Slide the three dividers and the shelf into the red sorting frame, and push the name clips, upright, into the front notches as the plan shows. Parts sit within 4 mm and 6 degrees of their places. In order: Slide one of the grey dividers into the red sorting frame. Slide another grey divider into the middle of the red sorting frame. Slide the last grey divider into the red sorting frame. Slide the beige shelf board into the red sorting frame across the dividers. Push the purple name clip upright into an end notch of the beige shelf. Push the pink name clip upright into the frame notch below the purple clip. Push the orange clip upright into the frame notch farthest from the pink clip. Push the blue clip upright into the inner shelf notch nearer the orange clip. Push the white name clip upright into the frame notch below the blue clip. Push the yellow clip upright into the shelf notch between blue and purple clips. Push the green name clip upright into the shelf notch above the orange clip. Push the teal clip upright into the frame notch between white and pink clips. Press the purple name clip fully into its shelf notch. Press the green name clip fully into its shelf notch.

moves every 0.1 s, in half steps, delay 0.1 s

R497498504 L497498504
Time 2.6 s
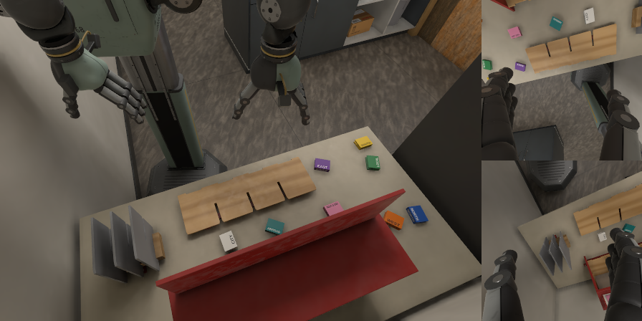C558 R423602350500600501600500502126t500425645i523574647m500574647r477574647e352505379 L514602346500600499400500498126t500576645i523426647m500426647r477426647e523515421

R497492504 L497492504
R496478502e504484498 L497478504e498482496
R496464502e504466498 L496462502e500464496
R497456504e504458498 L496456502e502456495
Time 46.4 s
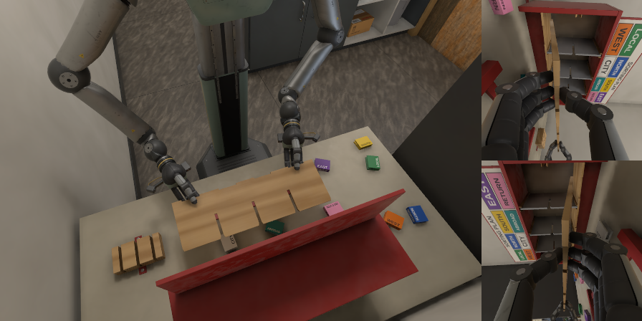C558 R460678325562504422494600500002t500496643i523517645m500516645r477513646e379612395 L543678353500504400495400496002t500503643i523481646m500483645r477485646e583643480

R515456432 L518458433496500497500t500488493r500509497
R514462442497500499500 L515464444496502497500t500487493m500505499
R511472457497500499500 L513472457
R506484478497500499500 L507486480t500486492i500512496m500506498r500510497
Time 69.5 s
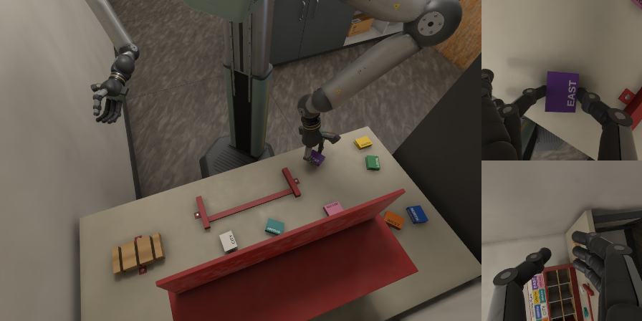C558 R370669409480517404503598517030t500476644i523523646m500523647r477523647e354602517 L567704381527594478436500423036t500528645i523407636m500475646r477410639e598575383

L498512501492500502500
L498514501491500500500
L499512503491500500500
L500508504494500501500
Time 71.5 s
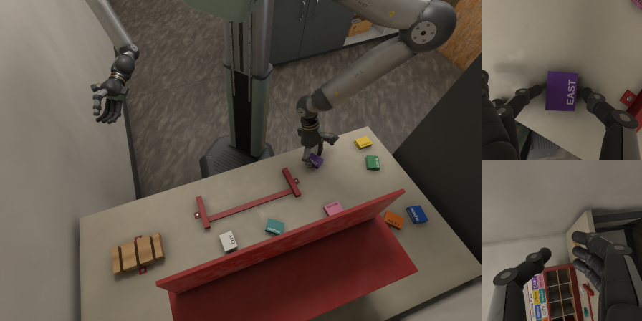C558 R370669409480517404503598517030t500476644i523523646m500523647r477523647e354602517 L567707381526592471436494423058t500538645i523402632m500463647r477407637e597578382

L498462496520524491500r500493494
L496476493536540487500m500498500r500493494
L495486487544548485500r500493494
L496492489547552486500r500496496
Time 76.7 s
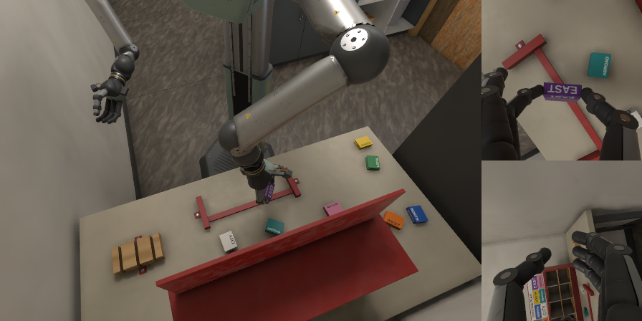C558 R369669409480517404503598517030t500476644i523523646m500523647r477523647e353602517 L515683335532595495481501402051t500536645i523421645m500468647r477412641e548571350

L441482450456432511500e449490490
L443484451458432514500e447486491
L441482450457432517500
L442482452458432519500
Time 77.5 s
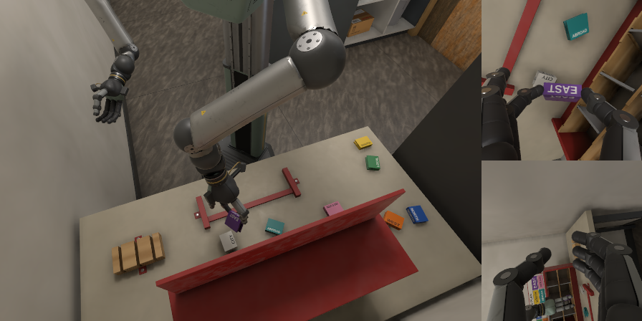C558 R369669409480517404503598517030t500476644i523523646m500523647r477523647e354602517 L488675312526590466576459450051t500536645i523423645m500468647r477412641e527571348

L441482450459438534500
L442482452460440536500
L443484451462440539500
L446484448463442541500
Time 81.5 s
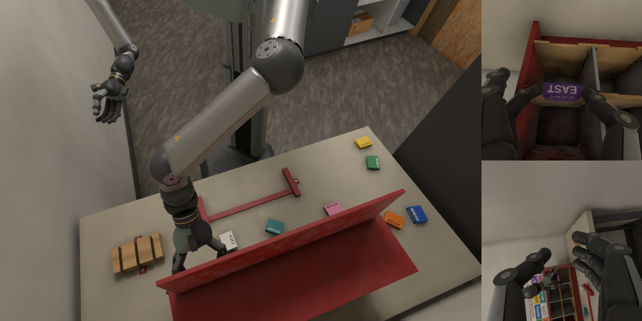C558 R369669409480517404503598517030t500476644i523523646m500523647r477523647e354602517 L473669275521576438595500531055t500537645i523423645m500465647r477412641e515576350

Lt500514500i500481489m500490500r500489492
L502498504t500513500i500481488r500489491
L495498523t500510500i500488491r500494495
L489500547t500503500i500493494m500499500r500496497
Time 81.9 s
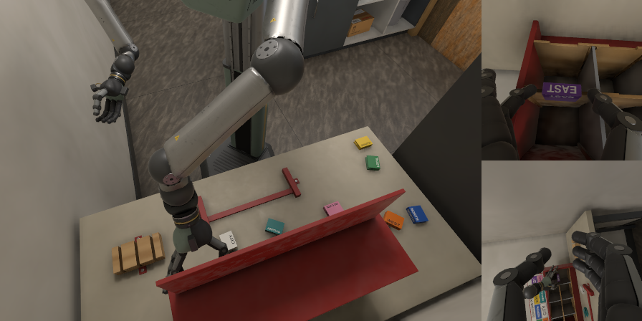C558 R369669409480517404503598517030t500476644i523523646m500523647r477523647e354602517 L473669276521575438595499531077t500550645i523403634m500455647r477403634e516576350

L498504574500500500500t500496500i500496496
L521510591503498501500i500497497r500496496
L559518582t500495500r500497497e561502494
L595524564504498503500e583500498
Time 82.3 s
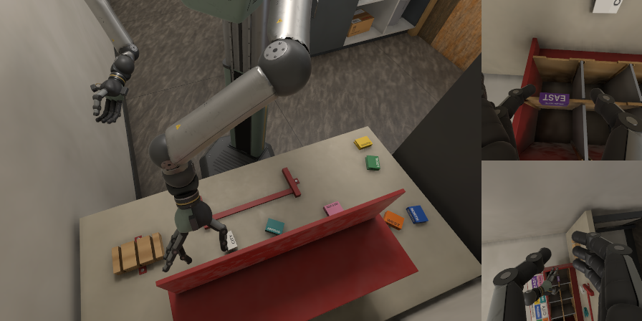C558 R369669409480517404503598517030t500476644i523523646m500523647r477523647e354602517 L475670292520576438595500531076t500549645i523399630m500455647r477400631e524576349

L612528555505498502500e595500502
L616530553505498502500i500499500e598498508
L610528554505498502500
L611528556505498502500
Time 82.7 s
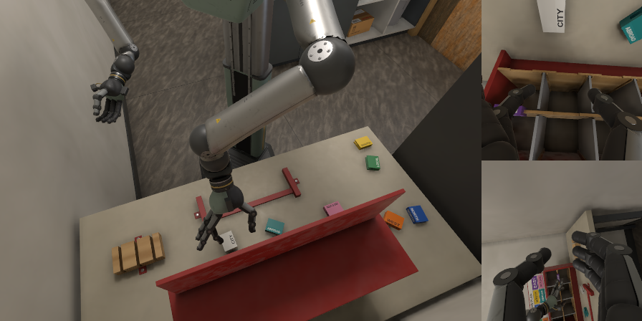C558 R370669409480517404503598517030t500476644i523523646m500523647r477523647e354602517 L495676302520578440595500532075t500547645i523398629m500455647r477398629e540576350

L608526555505498502500
L611526556505498502500e601494534
L611528556505498502500e597492540
L607528553504498503500e600498552
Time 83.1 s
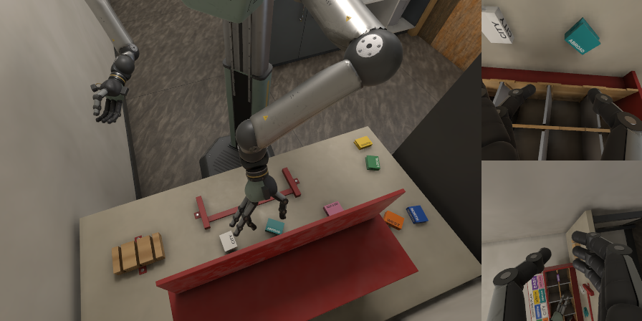C558 R369669409480517404503598517030t500476644i523523646m500523647r477523647e354602517 L519682314520580444594500534075t500547645i523397629m500455647r477398629e563575356

L607526553504498503500e605500566
L610526554505498502500e605498575
L607526553e591494578
L608528555504500503500e581488581
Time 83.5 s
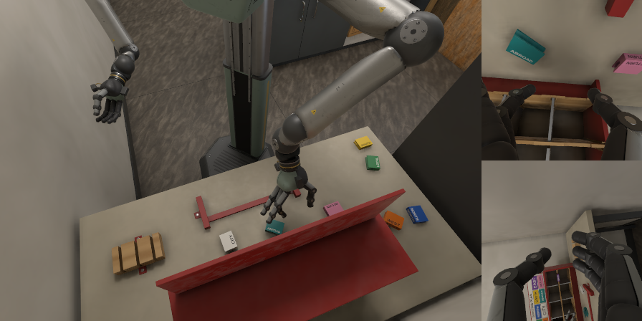C558 R370669409480517404503598517030t500476644i523523646m500523647r477523647e354602517 L542689325520582447594500535075t500547645i523397629m500455647r477398629e585575369

L603524550504498503500
L598524549504498503500
L576518538
L554512527501500502500
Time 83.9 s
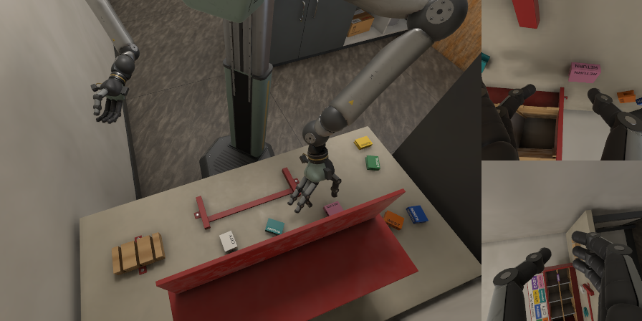C558 R370669409480517404503598517030t500476644i523523646m500523647r477523647e354602517 L565695336520584450593500536075t500547645i523397629m500455647r477398629e599572384

L526506513
L507500505
hold
hold
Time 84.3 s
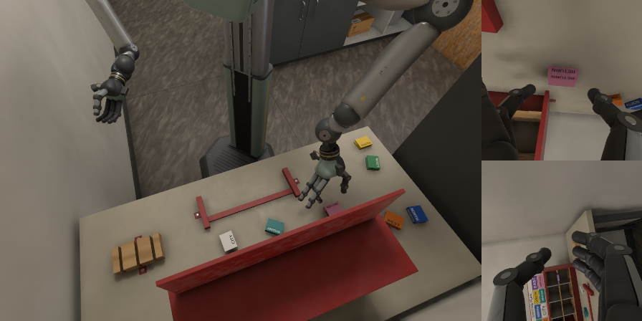C558 R370669409480517404503598517030t500476644i523523646m500523647r477523647e354602517 L573697339519585450593500536075t500547645i523397629m500455647r477398629e602570388

hold
hold
L499498503
L496498502
hold
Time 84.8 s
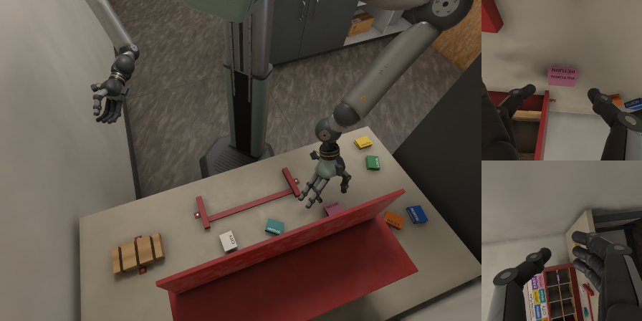C558 R370669409480517404503598517030t500476644i523523646m500523647r477523647e354602517 L572697339519585450593500536075t500547645i523397629m500455647r477398629e602570388

hold
hold
L504514495t500498500m500503500
L508528489500502500500t500496500m500505500
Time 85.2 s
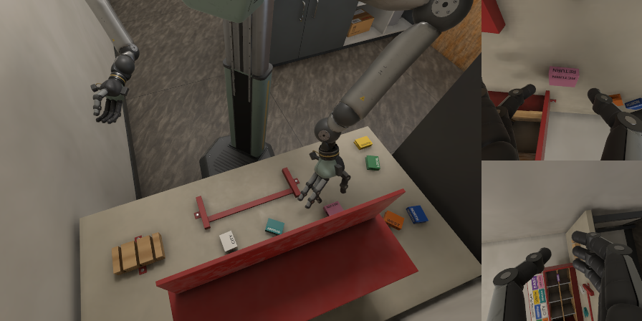C558 R370669409480517404503598517030t500476644i523523646m500523647r477523647e354602517 L572698338519585450593500536074t500547645i523397629m500455647r477398629e602571387

L508536489
L507536492t500495500m500505500
L504534498t500495500m500505500
L501526502t500495500m500505500
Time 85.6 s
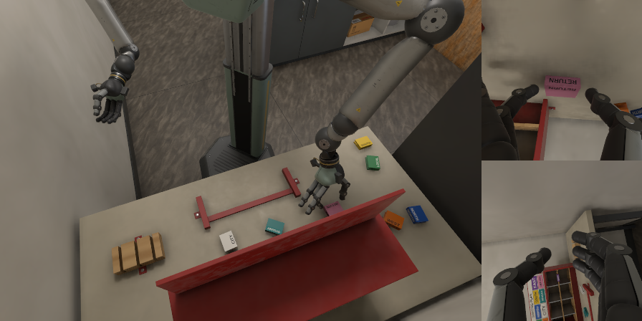C558 R370669408480517404503598517030t500476644i523523646m500523647r477523647e354602517 L574705336519585450594500535065t500543645i523397629m500460647r477398629e598574383

L502514504t500495500m500505500
L501504502t500495500m500505500
Lt500495500m500505500
Lt500495500m500505500
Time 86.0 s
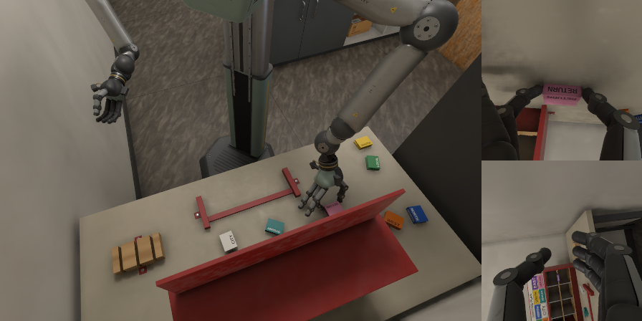C558 R370669409480517404503598517030t500476644i523523646m500523647r477523647e354602517 L574708336519585450594500535053t500537645i523397629m500466647r477398629e596576380

Lt500498500m500503499
L499494503t500496499i500502502m500508498r500503502
L498474501t500492499i500506505m500514497r500506505
L495452498i500506505r500506505
L474442489t500490498i500506505m500514497r500506505
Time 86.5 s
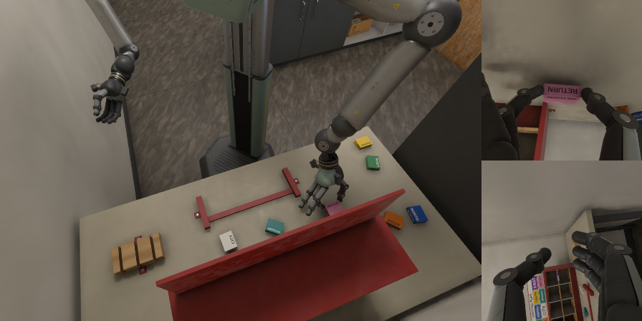C558 R370669408480517404503598517030t500476644i523523646m500523647r477523647e354602517 L573703336518585450594500535051t500537645i523402633m500468646r477402633e599573383

L445442480i500506505r500506505
L415462467i500506505r500507505
L392486457i500507505r500507504
L385498454502502499500r500507504
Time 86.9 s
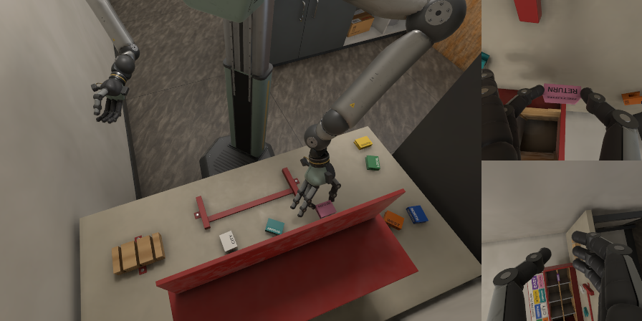C558 R370669409479517404503598517030t500476644i523523646m500523647r477523647e354602517 L560695331518585450594501535051t500536645i523407638m500468646r477409638e598573382

L385498454r500507504
L385496456i500502501r500507504
L385496456i500502501r500507504
L386496455i500502501r500506503
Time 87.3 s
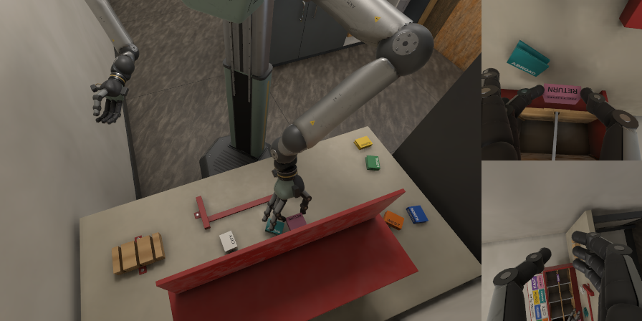C558 R370669408480517404503598517030t500476644i523523646m500523647r477523647e354602517 L531695319518585451594500535051t500536645i523412641m500468646r477418643e576582364

L384496455i500503502
L386498455
L385498454
L386496455
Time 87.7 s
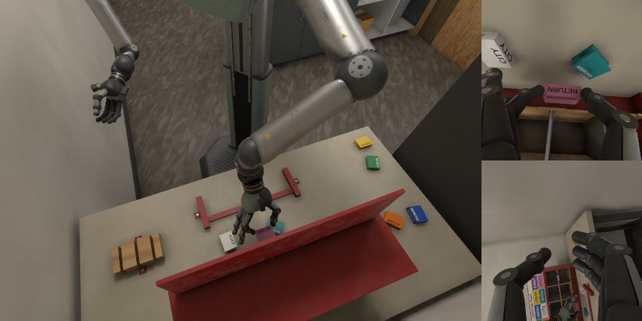C558 R369669409479517404503598517030t500476644i523523646m500523647r477523647e354602517 L509695310518585451594500535051t500536645i523415642m500468646r477422645e560588357

L386496455
L387498457e381516488
L386496455e375514496
L393496451497502499500e378512506
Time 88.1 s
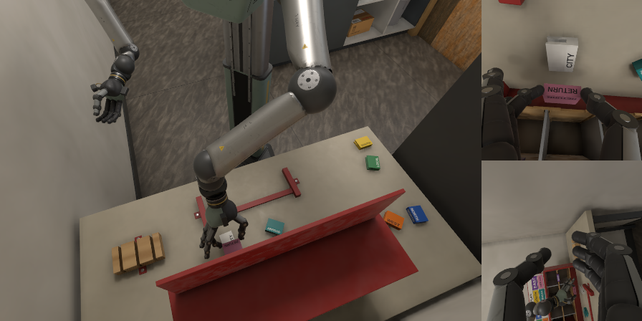C558 R369669409479517404503598517030t500476644i523523646m500523647r477523647e354602517 L484695300518585451594500535051t500536645i523415643m500468646r477422645e535593353

L406496449
L448498451
L489500456
L511500474
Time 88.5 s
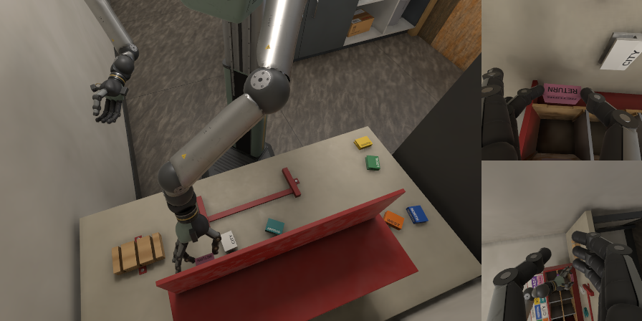C558 R369669409480517404504598517030t500476644i523523646m500523647r477523647e354602517 L467694290519585450594499534051t500536645i523415643m500468646r477422645e512595356

hold
L507498501
hold
hold
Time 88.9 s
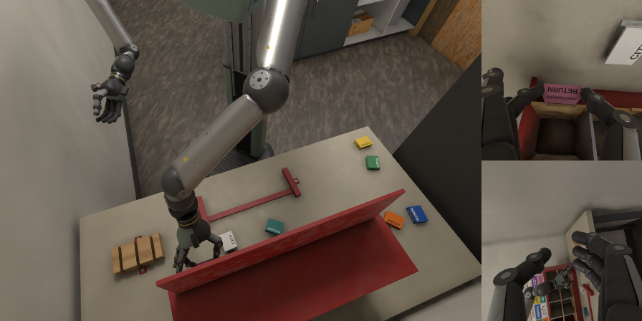C558 R370669409480517404503598517030t500476644i523523646m500523647r477523647e354602517 L468695287518585450594500534051t500536645i523415643m500468646r477422645e511595356

hold
hold
L505500502
hold
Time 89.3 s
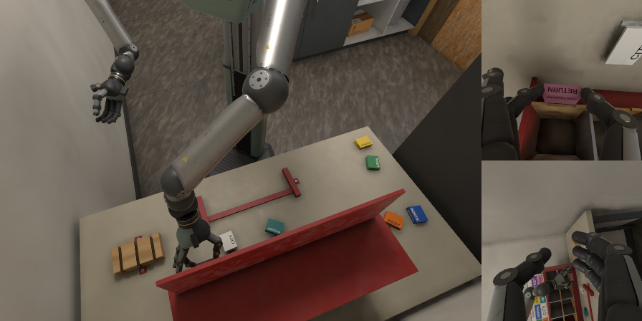C558 R369669409480517404503598517030t500476644i523523646m500523647r477523647e354602517 L468695287518585450594500534051t500536645i523415643m500468646r477422645e512595356

hold
hold
Li500499499r500494497
hold
Lr500494497
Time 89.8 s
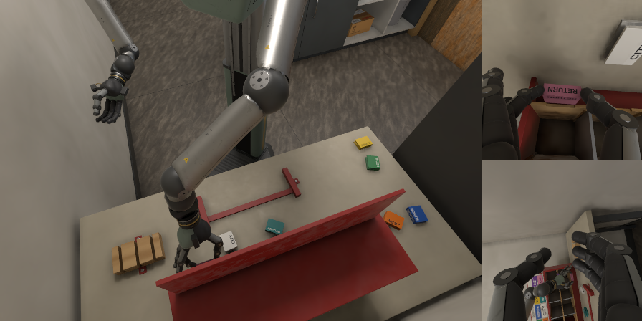C558 R369669409480517404503598517030t500476644i523523646m500523647r477523647e354602517 L468695287518585450594500534051t500536645i523415642m500468646r477418643e512595356

Lr500494497
Lr500494497
Lr500494497
Lr500495496
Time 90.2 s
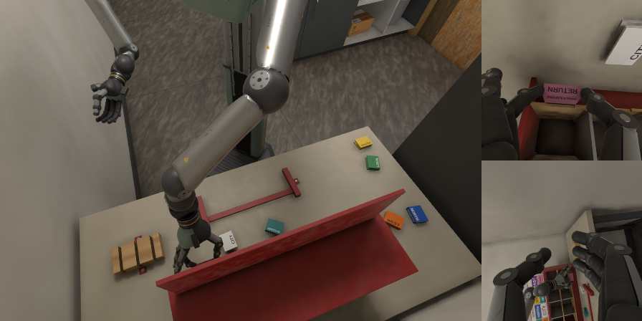C558 R369669409480517404503598517030t500476644i523523646m500523647r477523647e354602517 L468695287518585450594500534051t500536645i523414642m500468646r477412640e512595356

hold
hold
L506496494492506498500
L511496483485510494500
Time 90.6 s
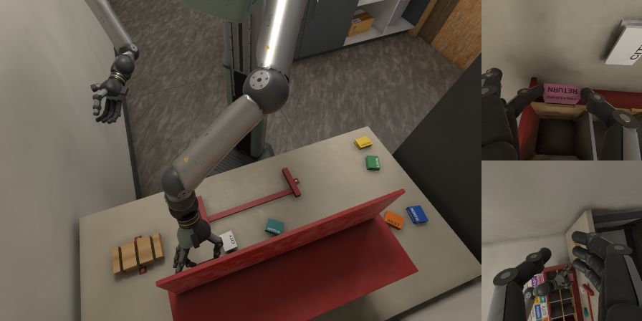C558 R369669409480517404503598517030t500476644i523523646m500523647r477523647e354602517 L468695287518584449594500534051t500536645i523414642m500468646r477412640e512595356

L517496468488506495500
L519496460
L517498461
L515500469
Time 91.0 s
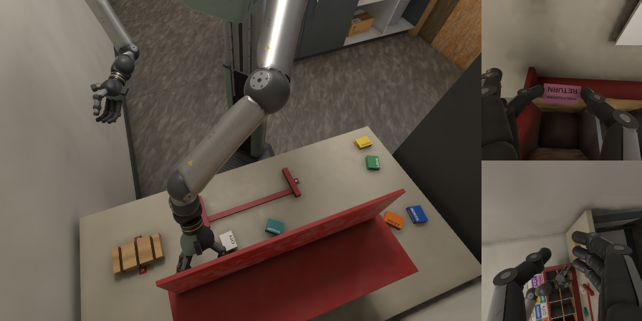C558 R369669409480517404503598517030t500476644i523523646m500523647r477523647e354602517 L471694279518580443595499530051t500536645i523414642m500468646r477412641e512595356

L512498484
L512496498
L509498500498498501500
L504498495498496501500
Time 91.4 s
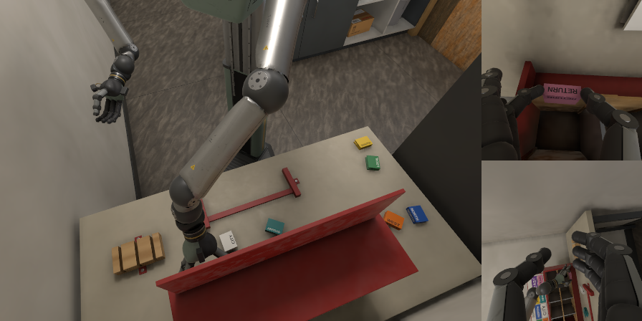C558 R369669409480517404503598517030t500476644i523523646m500523647r477523647e354602517 L473694276518580443595500530051t500536645i523414642m500467646r477412641e511596356

L503498496500496500500
hold
hold
Lr500498499
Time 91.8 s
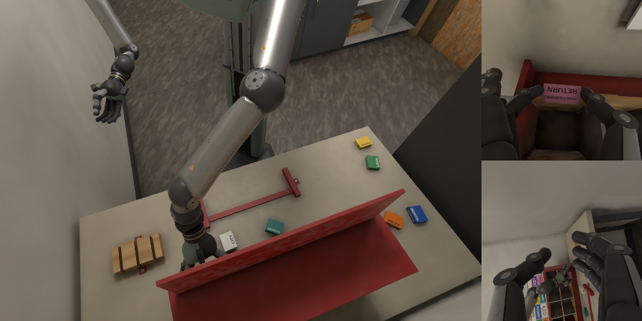C558 R369669409480517404503598517030t500476644i523523646m500523647r477523647e354602517 L473694276519580444595500532051t500536645i523414642m500467646r477412641e510596357

Lt500493499m500511498
L504500500t500498500m500504500r500499500
Lt500501500m500499500
hold
Lt500501500
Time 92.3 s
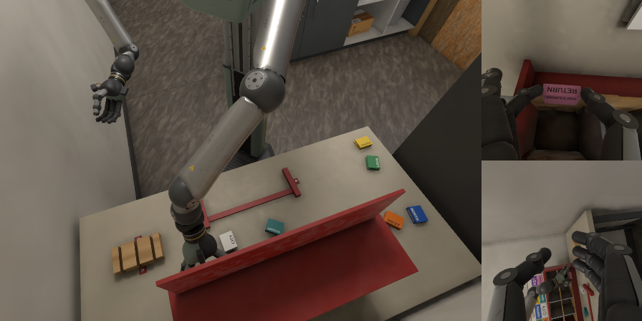C558 R369669409480517404503598517030t500476644i523523646m500523647r477523647e354602517 L473694275519580444595500532053t500536645i523414642m500466647r477412640e510596357

L503500501t500501500m500499500
Lt500503500m500497500
Lt500508500i500494496m500492500r500497498
Lt500513500i500489492m500490500r500491493
Lt500513500i500488492m500493500r500485488
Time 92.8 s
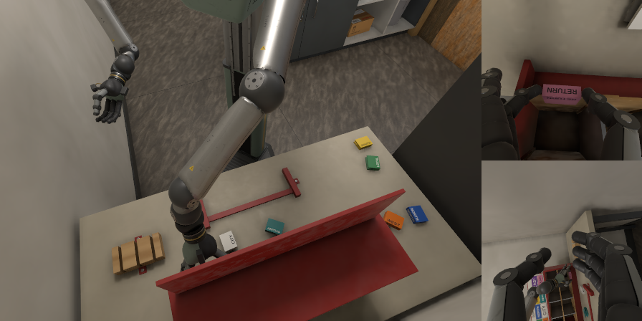C558 R369669409480517404503598517030t500476644i523523646m500523647r477523647e354602517 L473695275519580443595500532059t500539645i523413641m500462647r477412640e510596357

L500498504t500511500i500489492r500490492
L495496523i500493494r500495496
L490496549t500501500r500496496
L501496572501498502500t500496500i500498498e535490490
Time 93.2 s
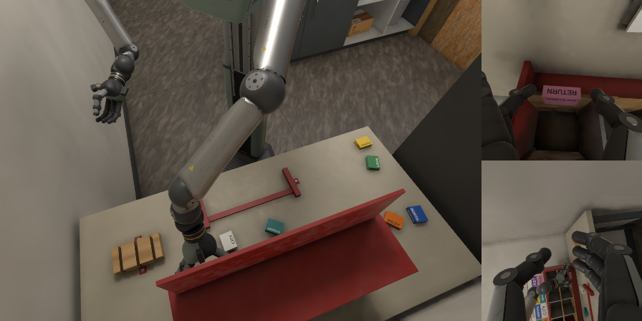C558 R369669409480517404503598517030t500476644i523523646m500523647r477523647e354602517 L472695278519580444595500532079t500552645i523400631m500456647r477402633e512596356

L521496589505494504500t500495500i500498498
L561494578507490508500
L598494565509486509500r500493494
L616494553509486509500
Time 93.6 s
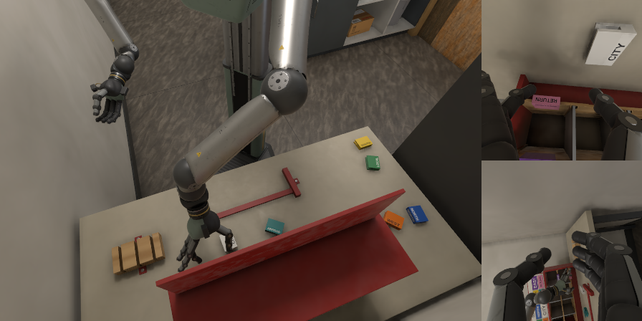C558 R369669409480517404503598517030t500476644i523523646m500523647r477523647e354602517 L477694293519582446593502536075t500548645i523402633m500456647r477402634e525594354

L617494550509486509500t500499500i500497498r500496496e613480506
L619496553509484509500e610476513
L611494553509484509500i500496496
L614494554509484509500i500497497
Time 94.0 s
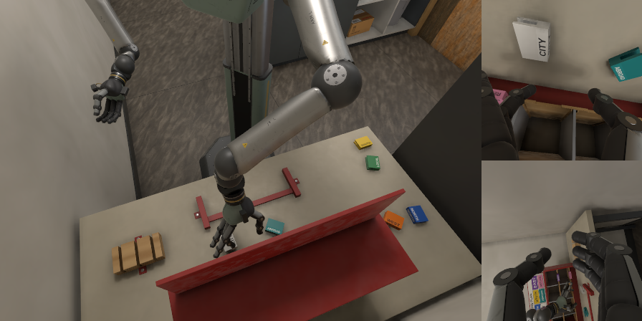C558 R370669409480517404503598517030t500476644i523523646m500523647r477523647e354602517 L502693304518586453589506546074t500547645i523401632m500456647r477398629e550590355

L610494551509486509500
L610494551511486508500
L613494552510484506500
L610494551508484507500
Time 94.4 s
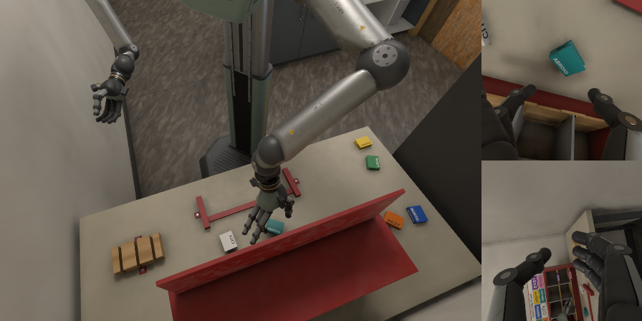C558 R369669409480517404503598517030t500476644i523523646m500523647r477523647e353602517 L526692316518591462583507556074t500547645i523398629m500456647r477398629e573584363

L614494554508484507500
L611492553508484507500
L610494551510484506500
L611494553510484506500
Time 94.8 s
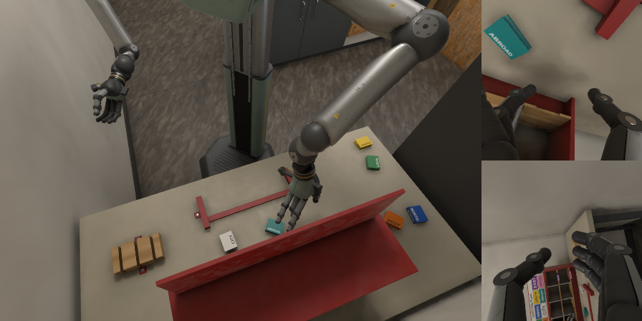C558 R370669409480517404503598517030t500476644i523523646m500523647r477523647e353602517 L554691328517594471574507567074t500547645i523398629m500456647r477398629e595574378

L609494552510486506500
L609494552509484504500
L610494551509484504500
L609494549507484505500e533464555
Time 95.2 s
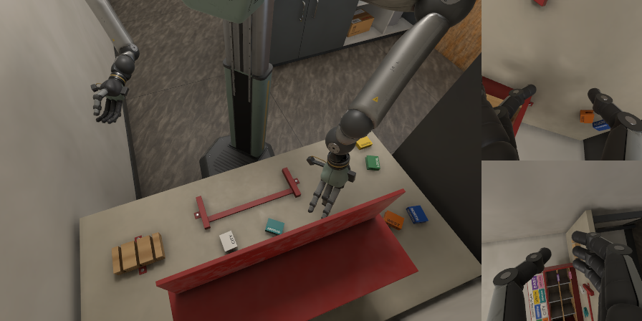C558 R370669409480517404503598517030t500476644i523523646m500523647r477523647e353602517 L575691338517596478566505575074t500547645i523398629m500456647r477398629e603567388

L613496547509484504500e526468552
L616498532509484504500e516480532
L618502510508486502500e507488517
L605512472505488502500
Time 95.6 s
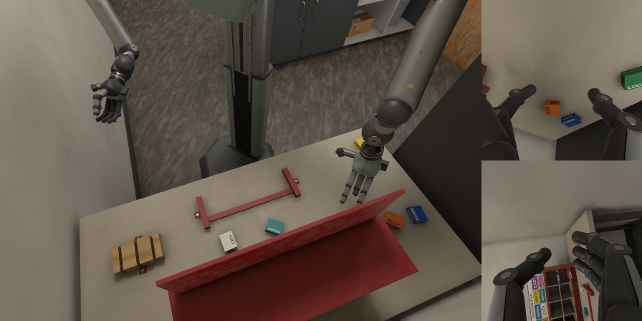C558 R370669409480517404503598517030t500476644i523523646m500523647r477523647e354602517 L603690347515598488556502583074t500547645i523398629m500456647r477398629e608560399

L586518432505492502500
L562522409
L544522402
L531516419
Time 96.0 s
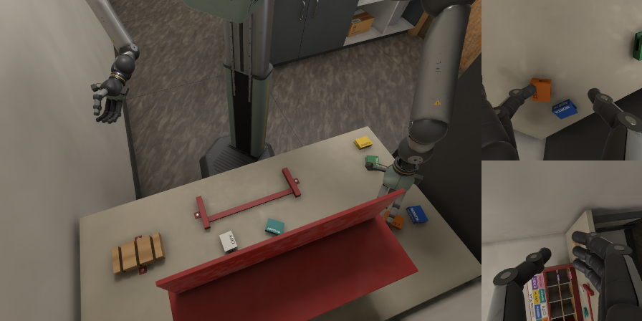C558 R370669408479517404503598517030t500476644i523523646m500523647r477523647e353602517 L620695332514599492552500586074t500547645i523398629m500456647r477398629e601569386

L520508450
L513500477
hold
hold
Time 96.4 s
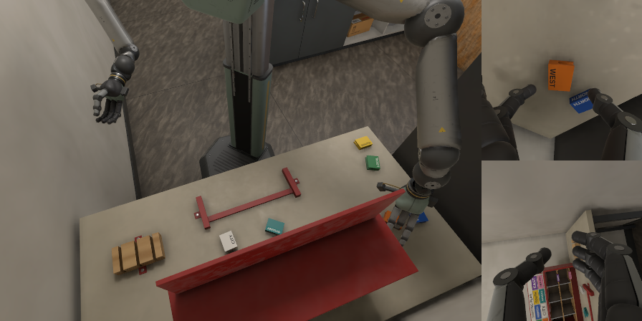C558 R370669408480517404503598517030t500476644i523523646m500523647r477523647e353602517 L624697321514599492552500586074t500547645i523398629m500456647r477398629e597574381

hold
hold
hold
L498498501
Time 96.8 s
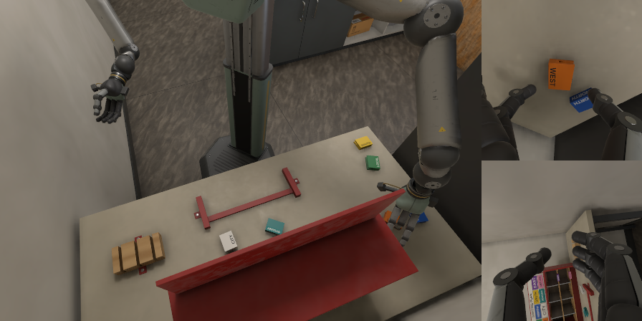C558 R370669408480517404503598517030t500476644i523523646m500523647r477523647e353602517 L624697321515599491552500586074t500547645i523398629m500456647r477398629e597574381

hold
hold
L499496503
hold
hold
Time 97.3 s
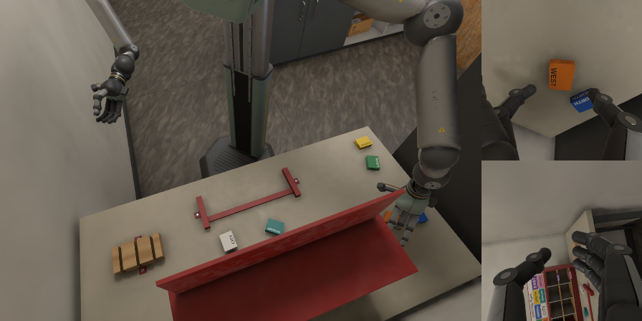C558 R370669408480517404503598517030t500476644i523523646m500523647r477523647e353602517 L624696321515599491552500586074t500547645i523398629m500456647r477398629e597574381

L500512500t500497500m500504500
L501528497t500496500m500505500
L501536497t500495500m500505500
L502534499t500495500m500505500
